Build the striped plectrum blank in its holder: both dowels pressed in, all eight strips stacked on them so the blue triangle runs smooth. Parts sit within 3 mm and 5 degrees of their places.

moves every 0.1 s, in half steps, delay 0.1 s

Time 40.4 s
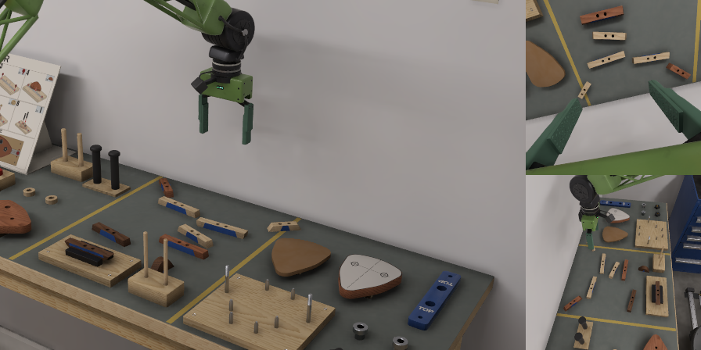C524 R487670670500600500414500550104e413558596

hold
B500496498
B500485493
B500470487
B500456482
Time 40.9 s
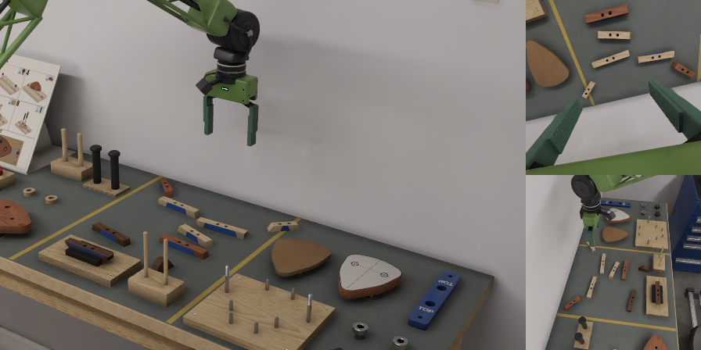C524 R492670666500600500414500551104e415558594

B501448478
B502445477
B503448478
B503455481
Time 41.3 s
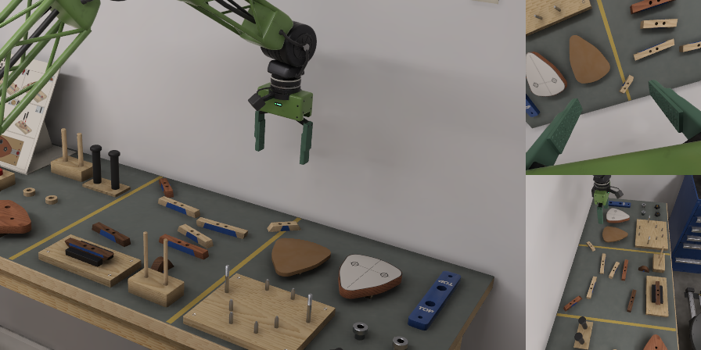C524 R523671643500600500418500557104e439558578

B502467485
B502481491
hold
hold
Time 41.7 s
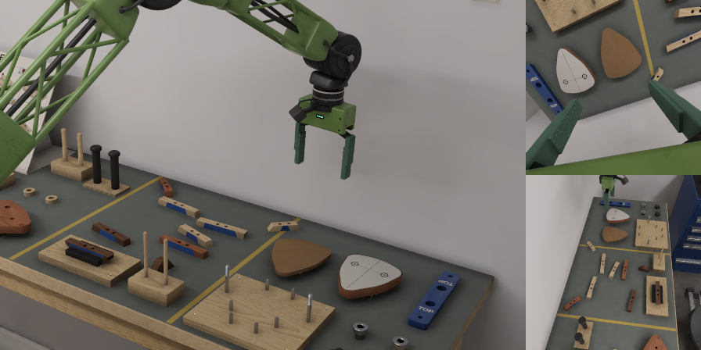C524 R540671630500600500420500560104e457558565

hold
hold
hold
hold
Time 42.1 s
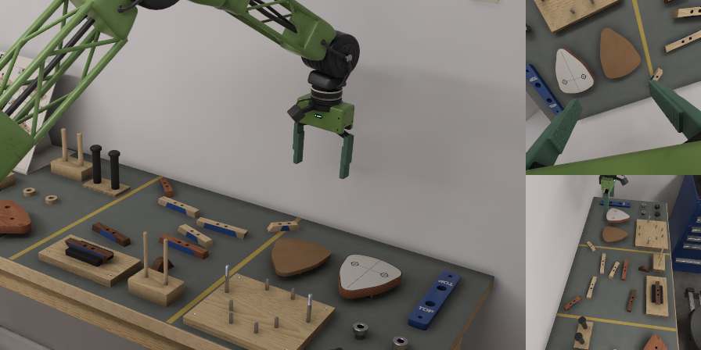C524 R539671630500600500420500560104e457558565

R483502494500492500460
R467504486500482500460
R448502479500472500460
R437504474500464500460
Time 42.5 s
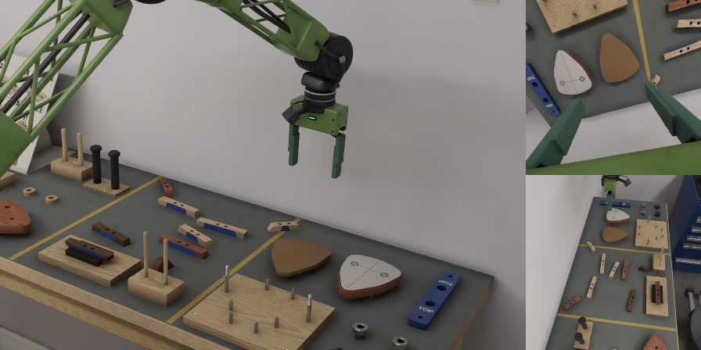C524 R534671628500600500415500553085e455556564

R432506471500462500460
R432504471500462500468
R432506471499462502500
R430506470499462502500
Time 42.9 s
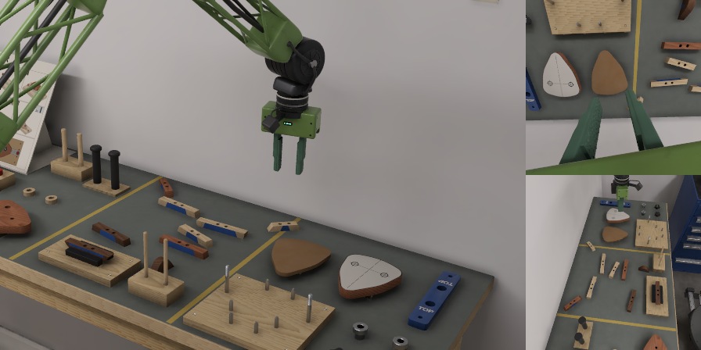C524 R520672622500600500404500527032e446547560

R432504471500462500500
R432506471500462500500
R432506471500462500500
R432506471499464502500
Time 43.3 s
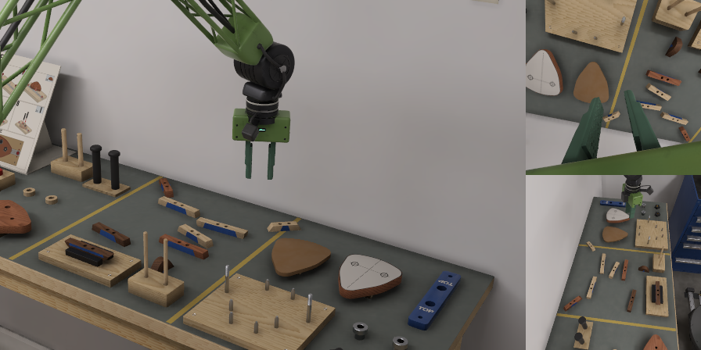C524 R505674616500600500400500498032e438539556

R432504471499464502500
R431506473500462500500
R429504472500462500500
R430506470499462502500
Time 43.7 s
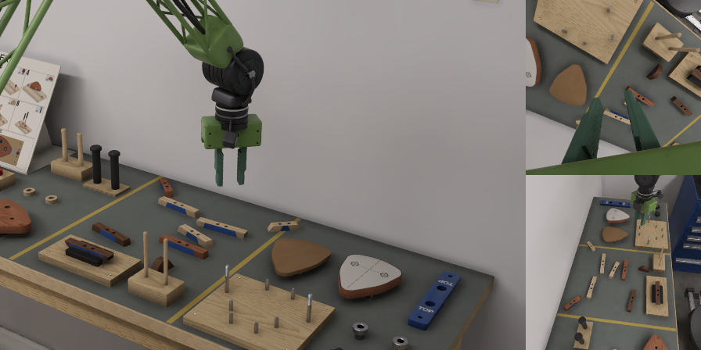C524 R490675610500600501404501471032e429533553

R434506472499462502500
R432506471500462500500
R432504471500462500500
R432506471498462499500
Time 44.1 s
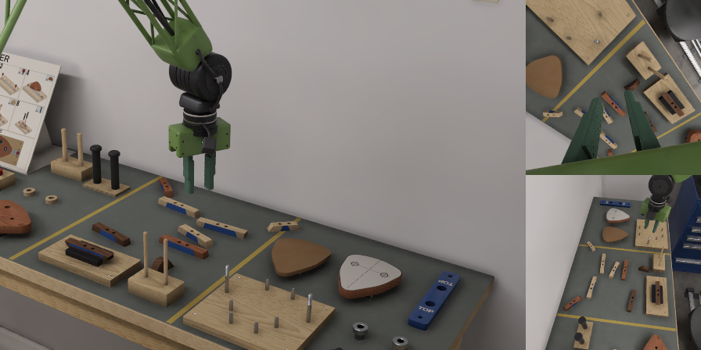C524 R475676604500600501416501445032e421528549

R432506471497464501500
R429506472499464502500
R434508472499462502500
R437512474500464500500
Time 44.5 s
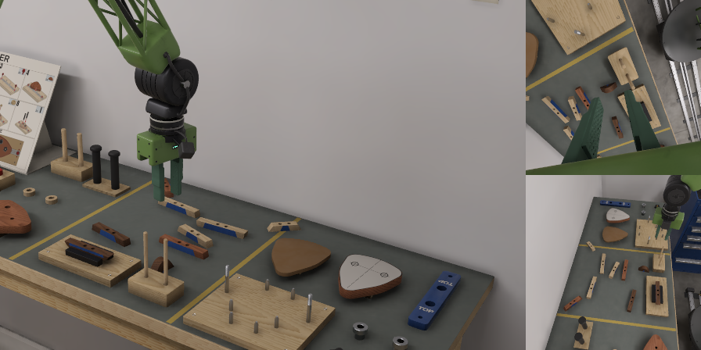C524 R461678597500600500435500424032e413523546

R452520481500474500500
R469524487500484500500
R487518494499492502500
hold
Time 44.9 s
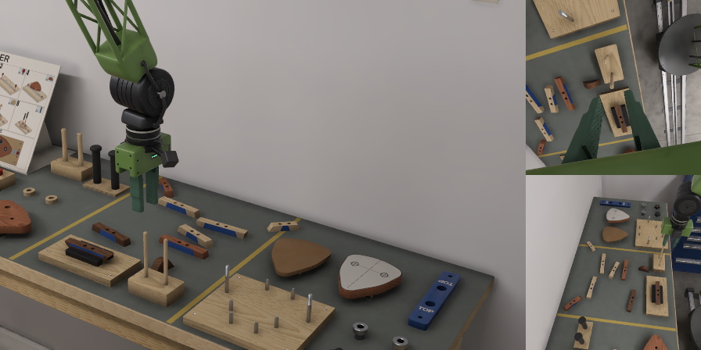C524 R452682593501600500449500414032e409522546

hold
hold
hold
R500522509
R499548515
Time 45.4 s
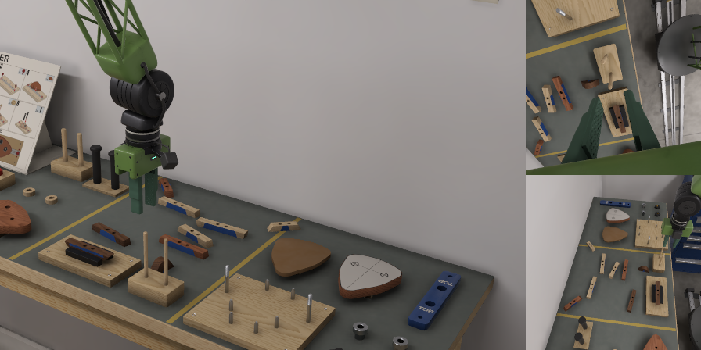C524 R452682593500600500449500414032e410522546

R500578513
R500594504
R500602500
R500598500
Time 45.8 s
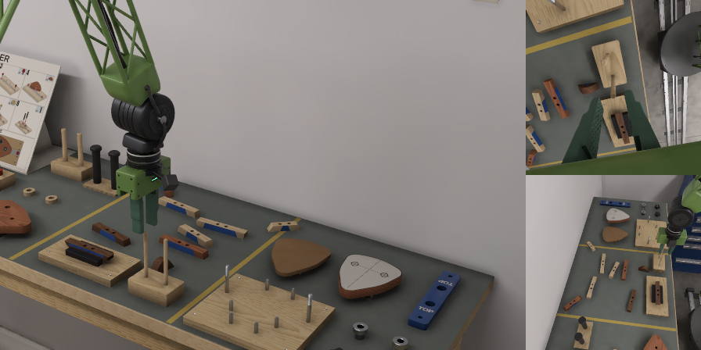C524 R451697596500600500449500414032e418530557

R500576500
R500554500
R501526498
R500508500
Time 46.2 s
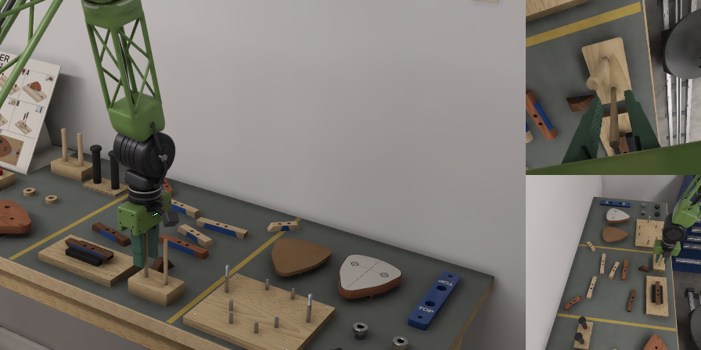C524 R452714596500600499449499414032e428541568

hold
R500500500500500500468
hold
hold
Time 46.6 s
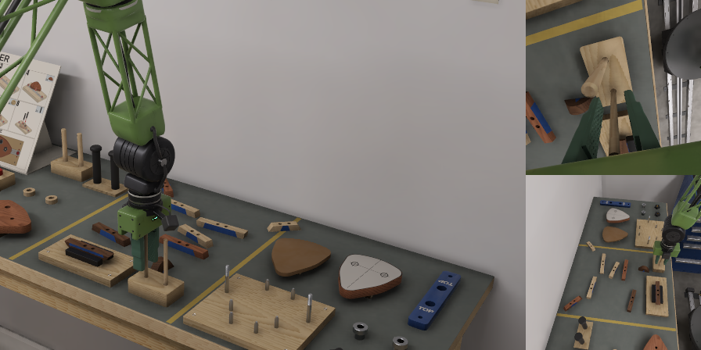C524 R452715596500600500449500414031e429541569

hold
hold
hold
hold
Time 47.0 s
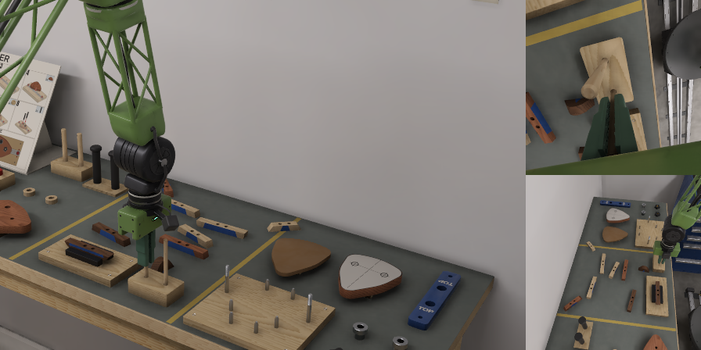C524 R452715596500600500449500414007e429541569

hold
hold
hold
R500474500
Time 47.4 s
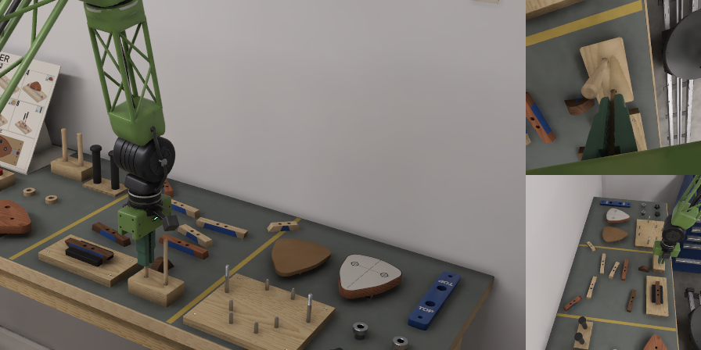C524 R452715596500600500449500414006e429541569

R497446501
R485422508
R469418523
R443436539
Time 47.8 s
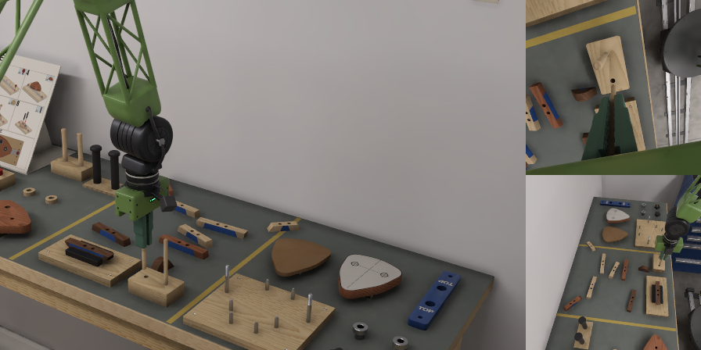C524 R450703597500600500449500414006e422535563

R423464554
R414490563
R409500563
R410504561
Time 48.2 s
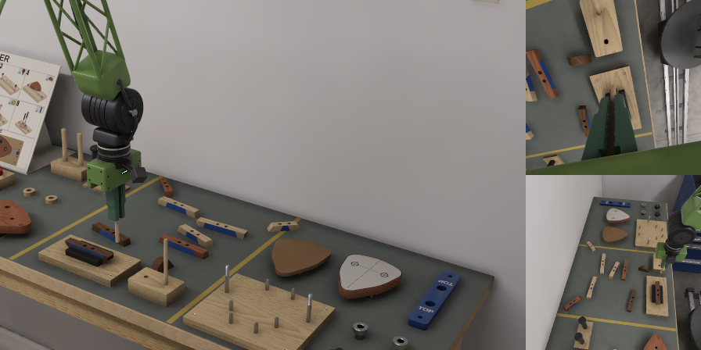C524 R433696608500600499449500414006e407529564

R415506561
R432508547
R454510531
R478506514
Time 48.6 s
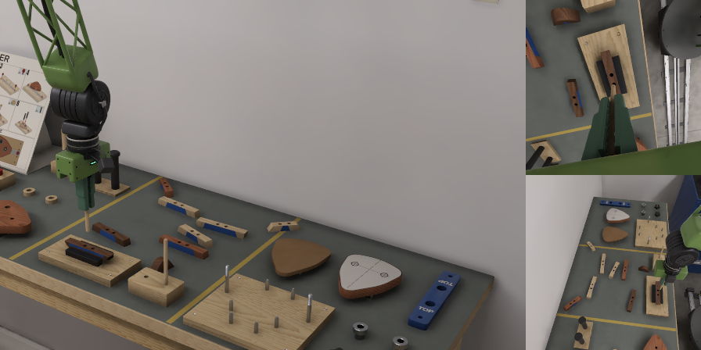C524 R417697619500600499449500414006e396530572

R494502504
hold
hold
hold
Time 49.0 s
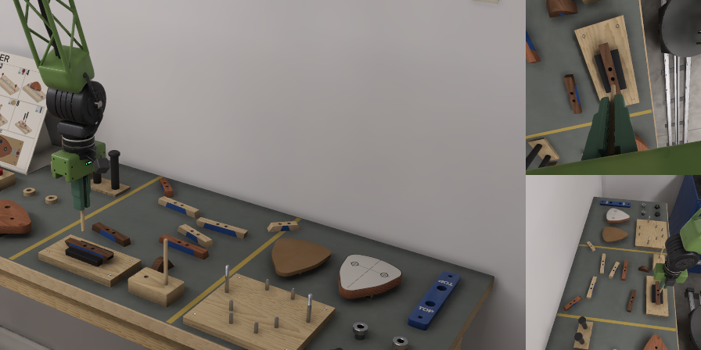C524 R415698620500600500449500414006e395531574

hold
hold
R503516499
R503530499
R504534500
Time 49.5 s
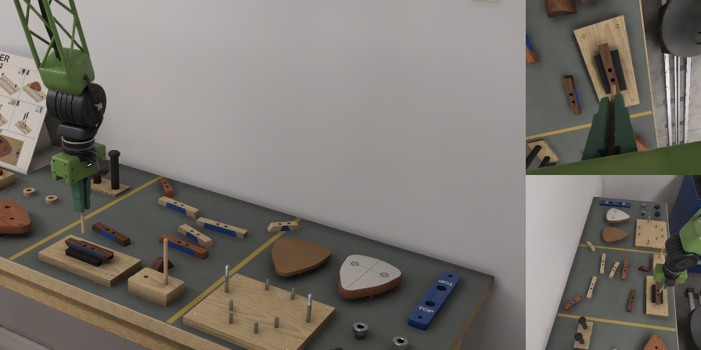C524 R415700620500600500449500414006e395532574

R501528498
R500526500
R501526503
R500528500
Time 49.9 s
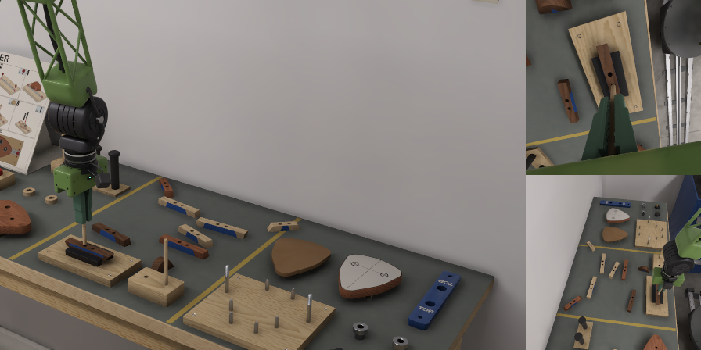C524 R416706620500600499449499414006e398536580

R500532500
R500536500
R500538500
R500538500
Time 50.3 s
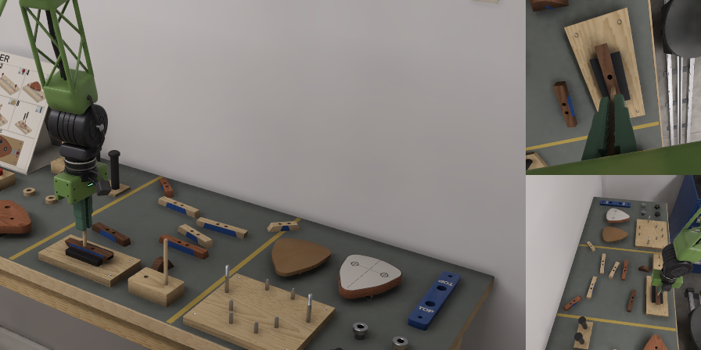C524 R416710620500600500449500414006e400538583

R500530500
hold
hold
R500512500
R500500500
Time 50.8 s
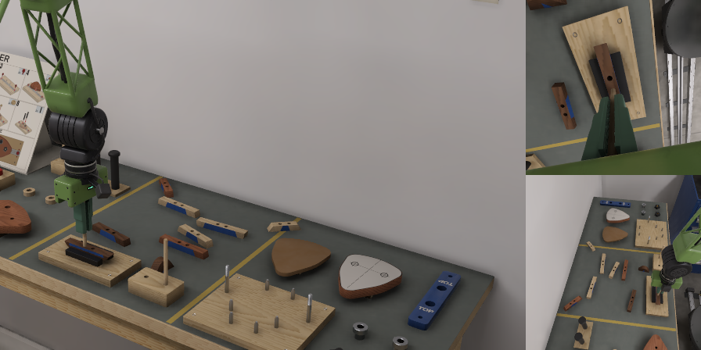C524 R416711620500600500449500414006e400539584

R500498500
hold
hold
R500498500500500500526
hold
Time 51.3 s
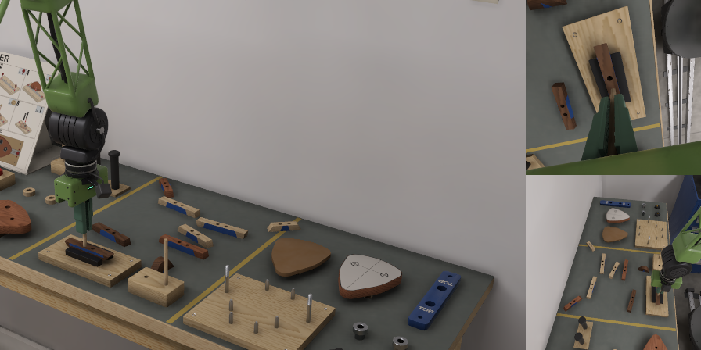C524 R416711620500600500449500414006e400539584

hold
hold
hold
hold
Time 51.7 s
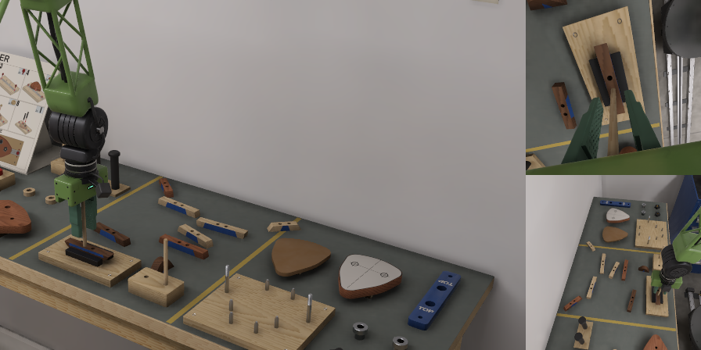C524 R416711620500600500449500414032e400539584

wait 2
R500472500
R506446496
R531430477
R560436460
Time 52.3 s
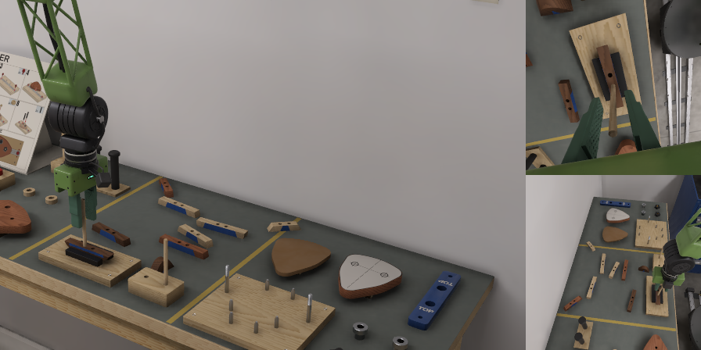C524 R417703619500600500449500414032e398535579

R579446447
R586456442
R589464441
R590466439
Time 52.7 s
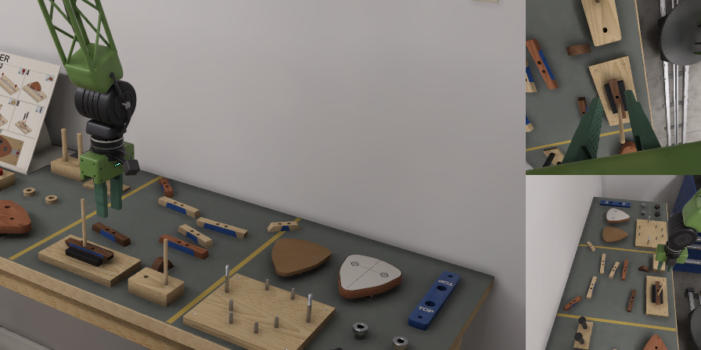C524 R434692608500600500449500414032e404528564

R591466437
R590470439
R587486440
R580508446
